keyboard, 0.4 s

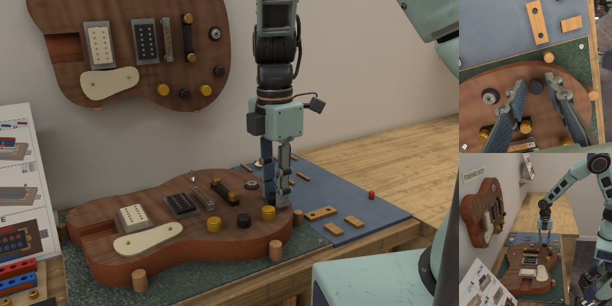R 73 334 645, 0 100 0, 44 0 -90, 35. Base. Camera 412, -2 36 93, 100 5 0

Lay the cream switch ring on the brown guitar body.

> d1 r34 w8 q7 z7
